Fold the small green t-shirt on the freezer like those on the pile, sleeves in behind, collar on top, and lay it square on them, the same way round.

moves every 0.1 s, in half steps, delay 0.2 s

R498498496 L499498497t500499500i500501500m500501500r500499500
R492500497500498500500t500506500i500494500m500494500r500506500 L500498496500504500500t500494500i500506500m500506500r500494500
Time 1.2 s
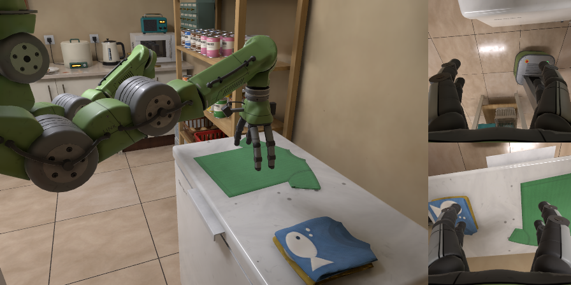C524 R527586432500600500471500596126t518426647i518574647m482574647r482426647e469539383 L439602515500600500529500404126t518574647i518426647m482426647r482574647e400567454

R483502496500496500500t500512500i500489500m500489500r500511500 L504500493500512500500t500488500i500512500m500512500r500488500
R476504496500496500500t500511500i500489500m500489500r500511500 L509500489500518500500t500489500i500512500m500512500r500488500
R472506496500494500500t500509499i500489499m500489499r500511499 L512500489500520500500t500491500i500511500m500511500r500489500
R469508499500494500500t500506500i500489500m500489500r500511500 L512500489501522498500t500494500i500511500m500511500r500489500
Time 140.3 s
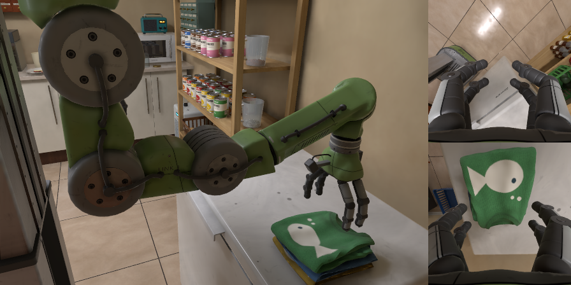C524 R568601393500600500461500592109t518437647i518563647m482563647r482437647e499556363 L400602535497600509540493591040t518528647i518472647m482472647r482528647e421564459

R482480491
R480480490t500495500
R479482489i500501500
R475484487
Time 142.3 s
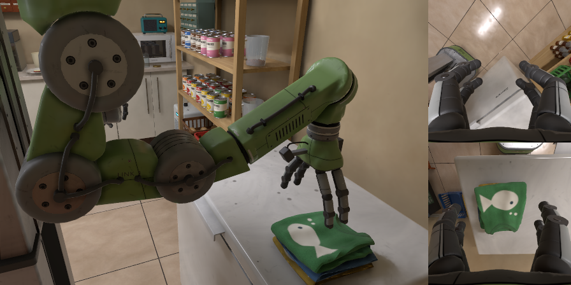C524 R553591385501600501461500592126t518426647i518574647m482574647r482426647e486556357 L400602535497600509540493591069t518543647i518458647m482458647r482542647e421565459

R484500485501500498500 Lt500516500i500481499m500481499r500519499
R481500485502502497500 Lt500514500i500483499m500483499r500517499
R479500484
R480500483499500497500 Lt500506500
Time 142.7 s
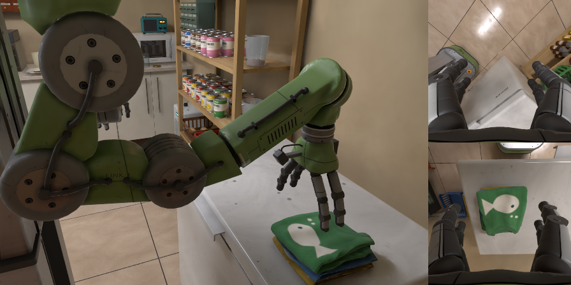C524 R550591382503600501461500592126t518426647i518574647m482574647r482426647e483557355 L400602535497600509540493591115t518565647i518435647m482435647r482566647e421564459

R480498483499500497500
R479498484502500497500
R479500484
R480502483501500498500
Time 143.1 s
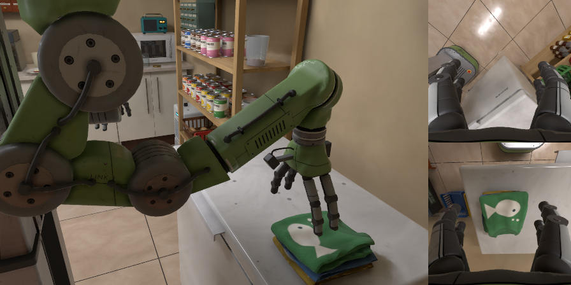C524 R546591379505600502462500592126t518426647i518574647m482574647r482426647e477559353 L400602535497600509540493591126t518573647i518426646m482426646r482574646e421564459

R480500483499500497500
R480500483499500497500
R480500483502500497500
R482500484
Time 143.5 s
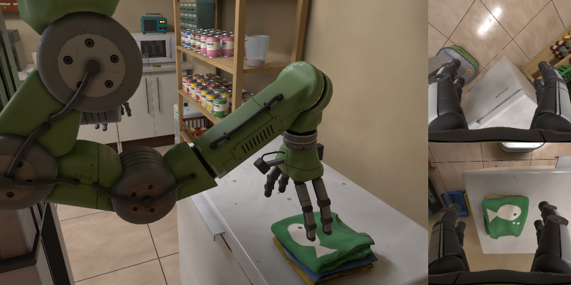C524 R542591376507600503462500592126t518426647i518574647m482574647r482426647e472561351 L400602535497600509540493591126t518574647i518426646m482426646r482574646e421564459

R481500485501500498500
R483500486501500498500
R483500486501500498500
R485500486501500498500
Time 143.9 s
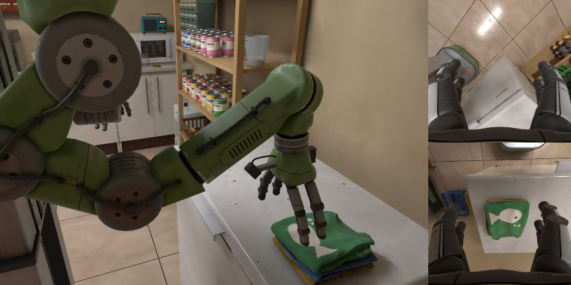C524 R538591373510599504462500592126t518426647i518574647m482574647r482426647e467562349 L400602535497600509540493591126t518574647i518426646m482426646r482574646e421564459

R485500486
R486500489501500498500
R488500490
R489500491499500497500
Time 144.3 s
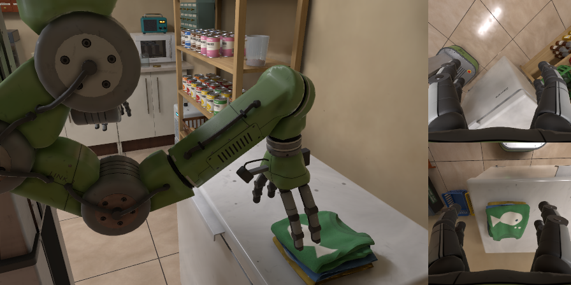C524 R535591371511599505462500592126t518426647i518574647m482574647r482426647e463563347 L400602535497600509540493591126t518574647i518426646m482426646r482574646e421564459

R491500492
R494500494
hold
hold
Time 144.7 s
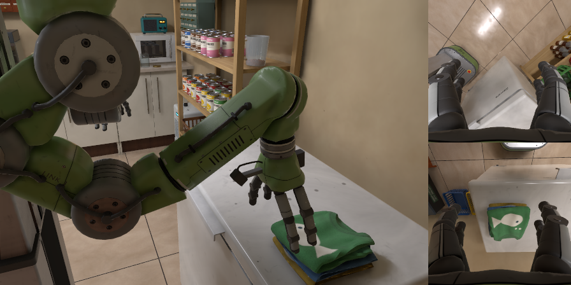C524 R533591369513599505462500592126t518426647i518574647m482574647r482426647e460564346 L400602535497600509540493591126t518574647i518426646m482426646r482574646e421564459

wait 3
R500502500 L499498497
hold
R501500498
hold
hold
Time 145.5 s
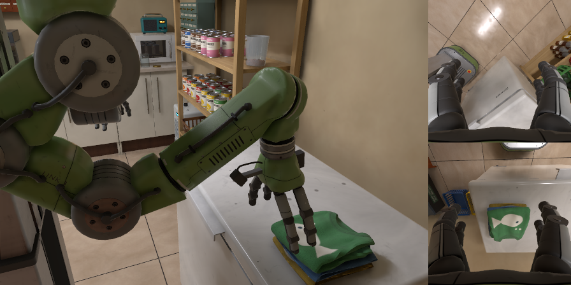C524 R533591369513599505462500592126t518426647i518574647m482574647r482426647e460564346 L400602535497600509540493591126t518574647i518426646m482426646r482574646e421564459

hold
hold
hold
hold
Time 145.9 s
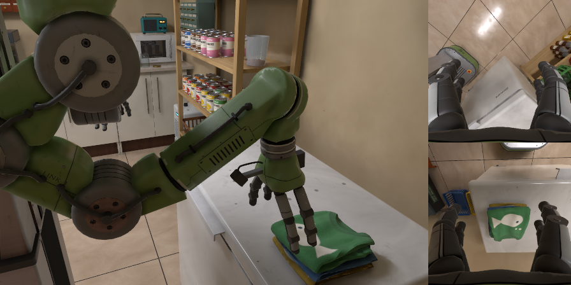C524 R533591369513599505462500592126t518426647i518574647m482574647r482426647e460564346 L400602535497600509540493591126t518574647i518426646m482426646r482574646e421564459

hold
hold
hold
hold
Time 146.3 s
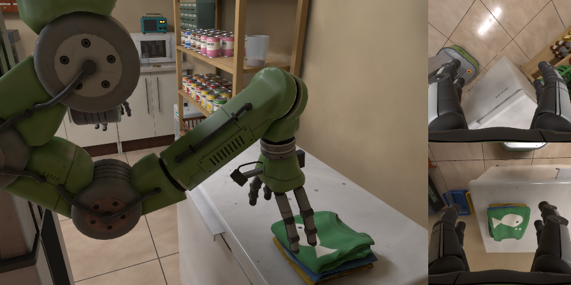C524 R533591369513599505462500592126t518426647i518574647m482574647r482426647e460564346 L400602535497600509540493591126t518574647i518426646m482426646r482574646e421564459

done
